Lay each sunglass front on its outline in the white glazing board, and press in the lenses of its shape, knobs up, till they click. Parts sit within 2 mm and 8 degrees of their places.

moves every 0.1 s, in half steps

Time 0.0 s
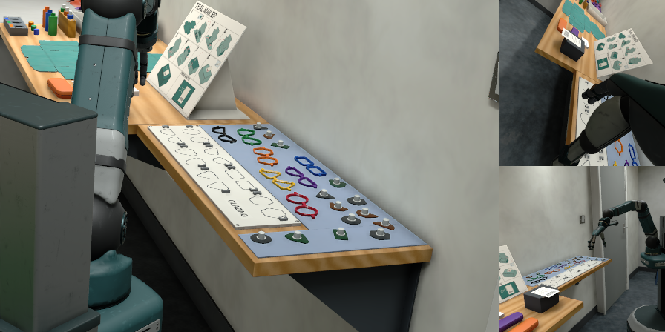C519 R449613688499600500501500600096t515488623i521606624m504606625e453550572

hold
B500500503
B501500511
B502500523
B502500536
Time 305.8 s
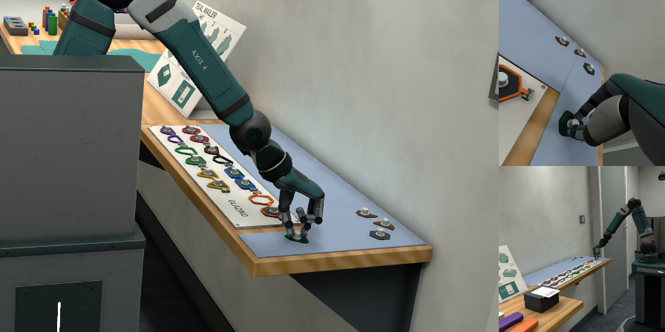C519 R540657620504600501598496520003t515532625i516557626m507543574e448545597

R499498502t501507498
R499490502t501510497i501491497m500500497
R497478501m500500497
R496468500t501509498m500500497
R487466506500498500500t501508498m500500497
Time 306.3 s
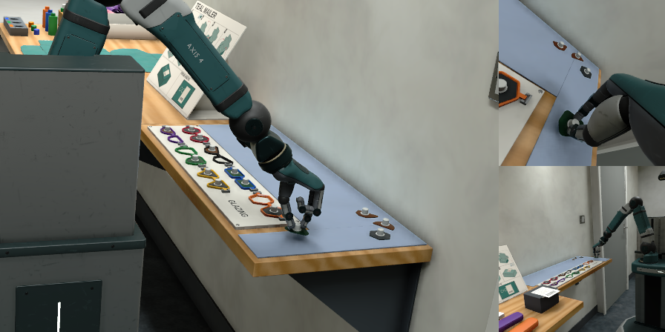C519 R540653620504600501598496520002t515533624i516556626m507543570e445544596

R473474514500494500500
R454484522500492500500m500500497
R435492531500488500500
R428498534500486500500
R433500534500488500500m500500497
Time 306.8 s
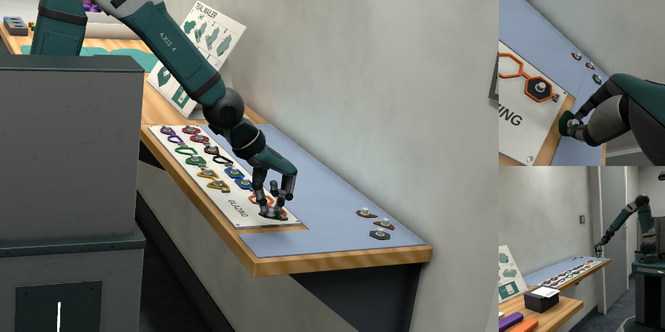C519 R525649626505600501596495529002t515533624i516556626m507544566e433542595

R448500529502490501500
R464498521502492501500
R481498512m500501499
hold
hold
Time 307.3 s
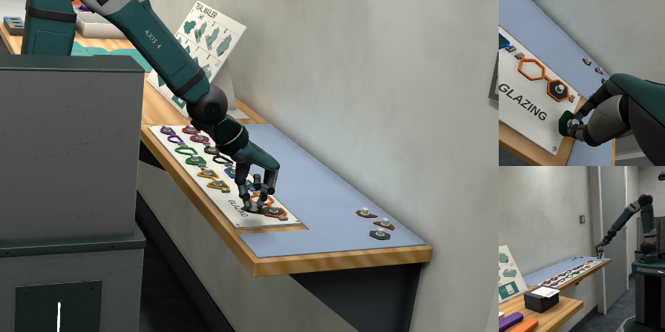C519 R518649630504600502594495533003t515533624i516556626m507544564e427541593

R499500502
hold
B502500500
B509500500
B518500500
B528500499
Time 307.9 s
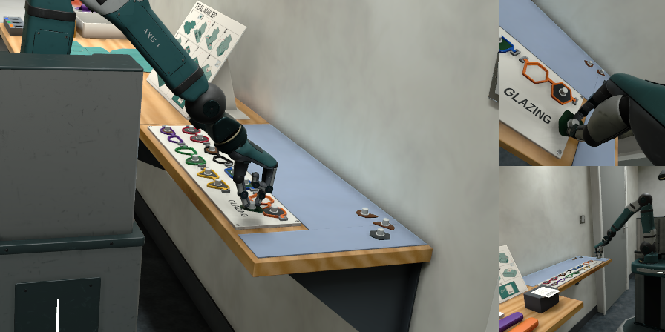C519 R517649633504600502594496533003t515533624i516556626m507545563e425541597

B537500499
B545500499
B552500499
B558500499
B563500499
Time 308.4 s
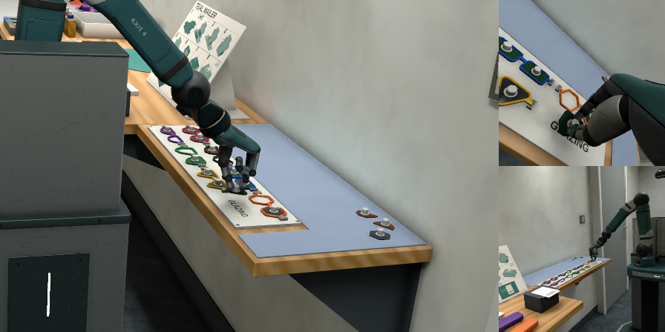C519 R508649656504600502594496533003t515533624i516556626m507545563e417541620

B567500499
B569500498
B571500498
B570500498
B568500499
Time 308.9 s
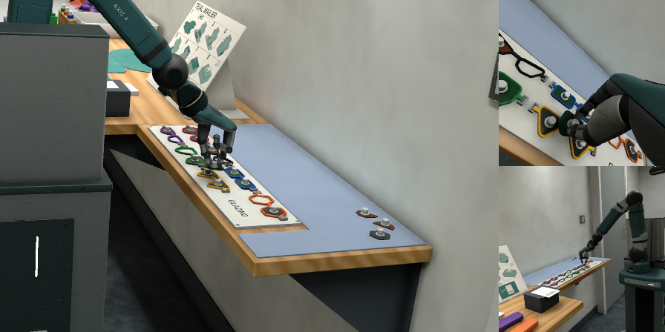C519 R495649690504600502595496532003t515533624i516556626m507545563e404541654

B565500499
B561500499
B555500499
B548500499
R501500498 B540500499
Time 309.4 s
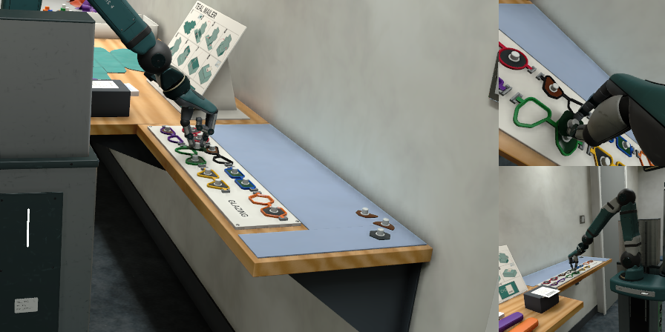C519 R484649719504600502595496532003t515533624i516556626m507545563e393541683

B532500499
B523500499
B513500500
hold
hold
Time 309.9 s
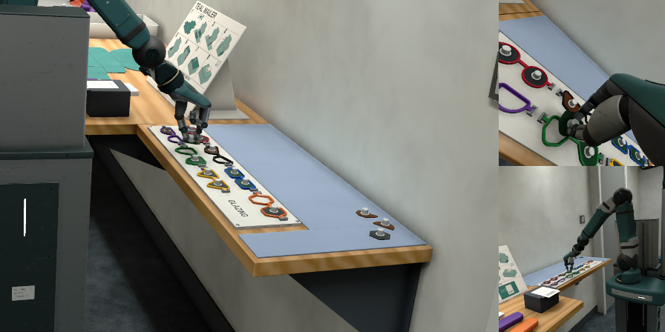C519 R481649729504600502595496532003t515533624i516556626m507545563e389541693

hold
hold
hold
hold
R493504503
R488510504500498500500
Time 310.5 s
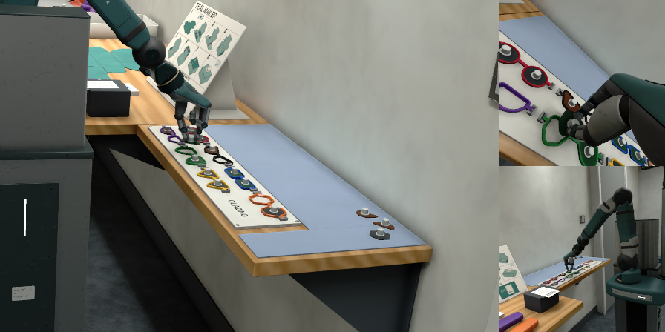C519 R480650729504600502595496532003t515533624i516556626m507545563e389541693

R488518504
R491524504499498502500
R495522504
R497516501
R500510500
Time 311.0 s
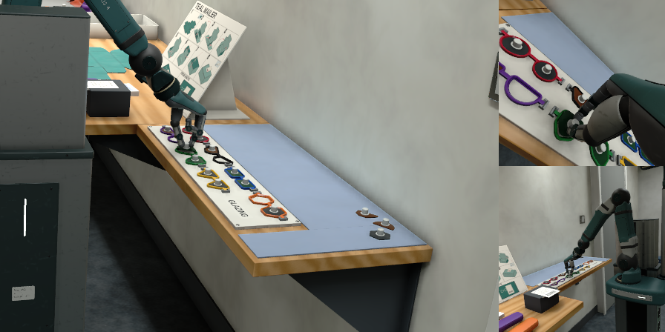C519 R478655729503600502594496533003t515533624i516556626m507545563e392541694

R500506500t500506498i501494498
Rt500502499i500498499
Rt500499500i500501500
Rt500497500i499503500
Rt500495500i499505500
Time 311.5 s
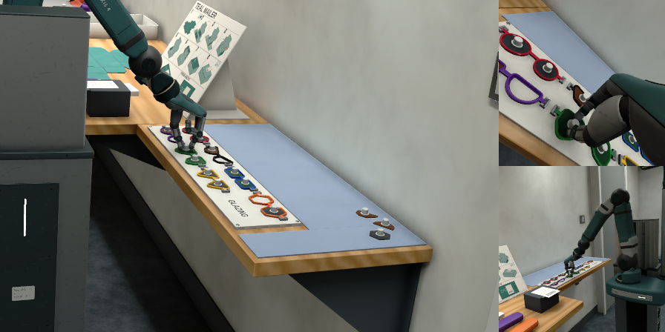C519 R478655729503600502594496533005t515531624i516558626m507545564e392541694

Rt500493500i499510499m500500502
Rt500497500i499508499m500499507
Rt501500500i500504500
Rm499500503
R500494500m499500502
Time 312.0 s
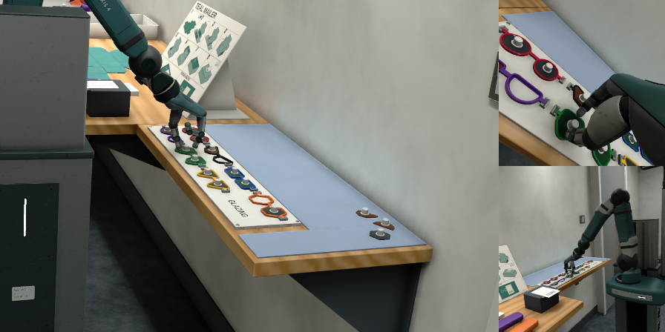C519 R478655729503600502594496533013t515527624i515566626m507544570e392541694

R500486500t500501500m500500502
R505482503m500500502
R511482504m500500502
R519488507m500500502
R522496506m500500502
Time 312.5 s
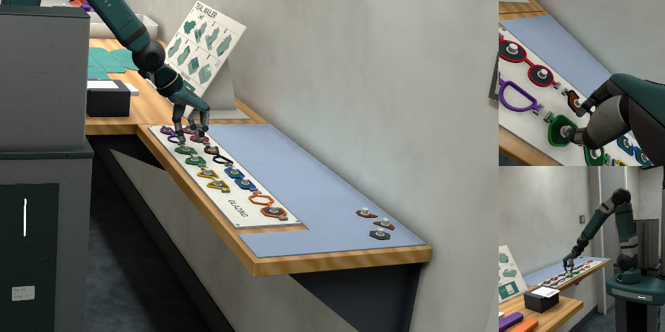C519 R480652730503600502594496533012t515528624i515566626m506543572e391541694

R518502506m500500502
R508506502
R502508501
R500512500
R500516500
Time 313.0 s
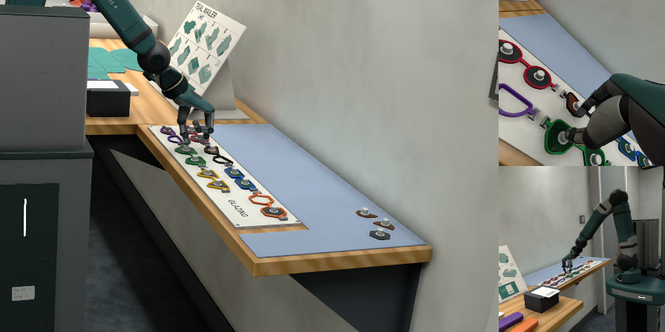C519 R483653731503600502594496533012t515528624i515566626m506543574e395541695

R498520499
R500522500
R500522500
hold
hold
R501518498
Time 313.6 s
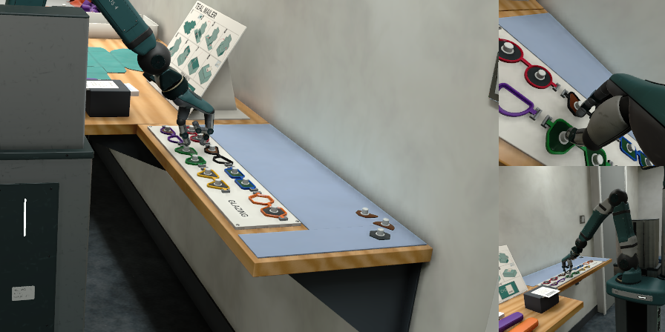C519 R483653731503600502594497533011t515528624i515566626m506543574e395542695

R501512498t501499502
R501502498
R501492498
R507486497501502498500
R515480495501504498500
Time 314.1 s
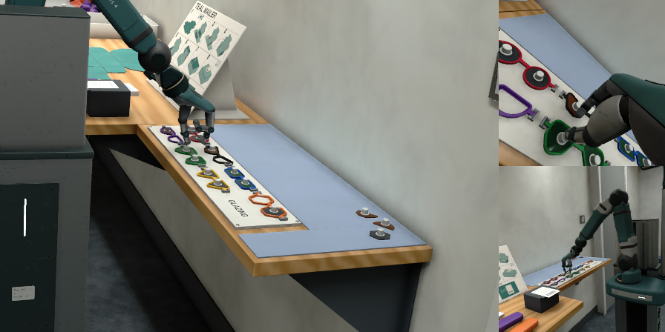C519 R483652731503600502594497533012t515527625i515566626m506543574e394542695

R537486489501506498500t500500499
R559496484500508500500
R581500478500510500500
R593500474498512499500
R601500472499512497500
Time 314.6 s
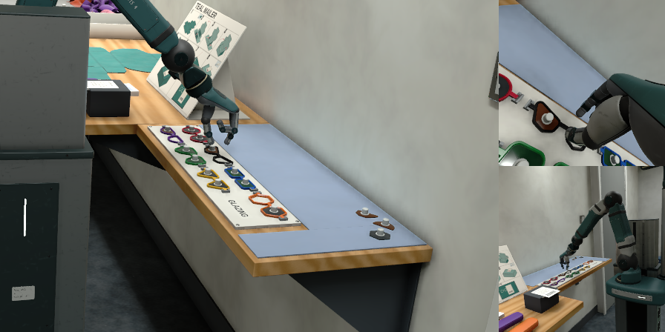C519 R500650727503600501597497525012t515527625i515566626m506543574e405543697

R604502471499512497500
R602502470498510499500
R602500470498510499500
R603500468499510497500
R602500470499508497500
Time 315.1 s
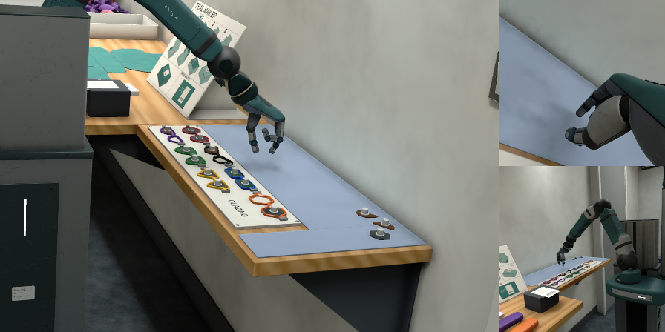C519 R527650719503600501599497516012t515527625i515566626m506543574e424551698

R591500473499506497500
R576500478501506498500
R553500485
R532500489500502500500
R516498493
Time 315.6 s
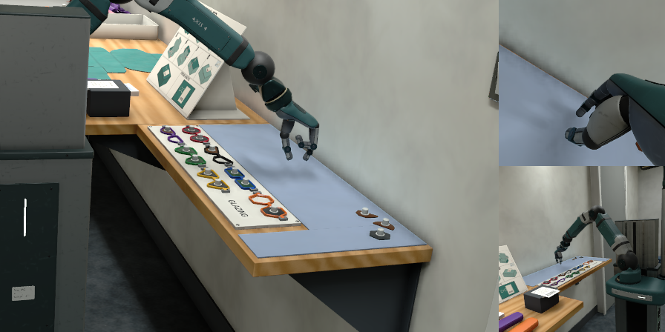C519 R545650715503600501599497512012t515527625i515566626m506543574e437559698

hold
hold
hold
B498500500
B491500500
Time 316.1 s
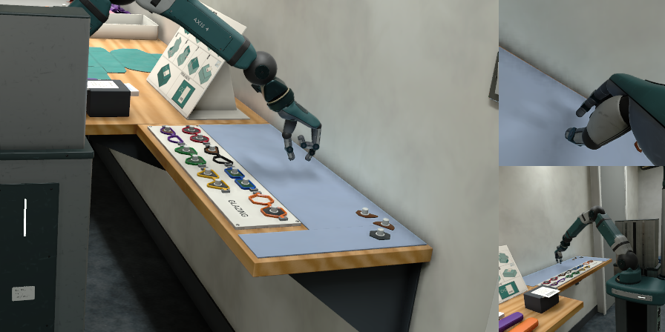C519 R546650714504600500599496512012t515527625i515566626m506543574e437559697

B480500500
B469500501
B460500502
B452500502
B445500502
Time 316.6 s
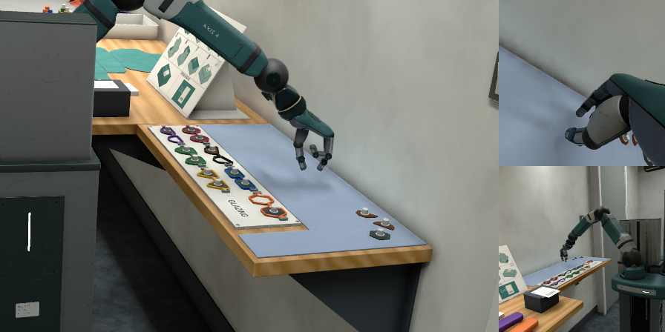C519 R552650696504600500599496512012t515527625i515566626m506543574e443559681

B439500502
B434500502
B431500502
B430500503
B431500503
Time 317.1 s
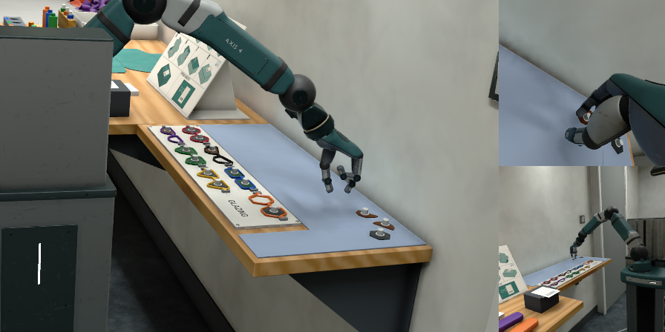C519 R565650663504600501599496513012t515527625i515566626m506543574e455559649

B434500503
B437500502
B443500502
B450500502
B459500501
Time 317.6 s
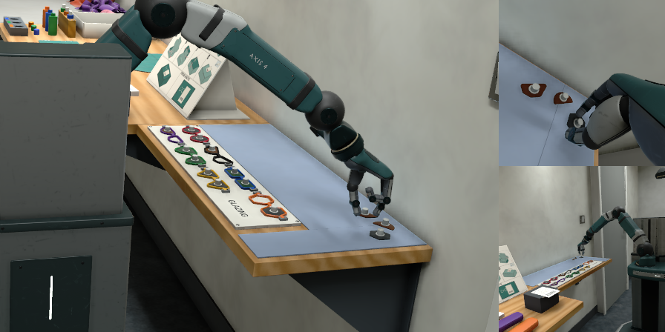C519 R576650636504600501599496513012t515527625i515566626m506543574e467559620

B468500501
B477500501
B487500500
hold
hold
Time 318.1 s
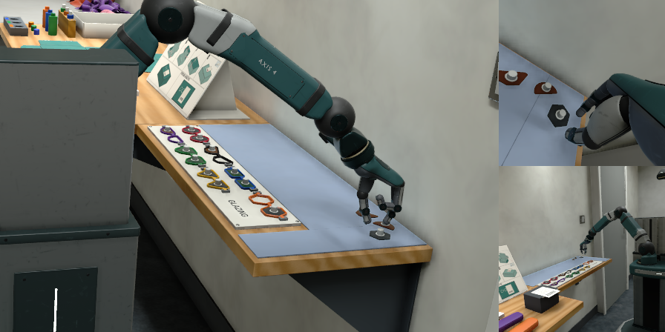C519 R579650629504600501599496514012t515527625i515566626m506543574e471559610

hold
hold
R504500505
R509502512500498500500
R514506520500496500500
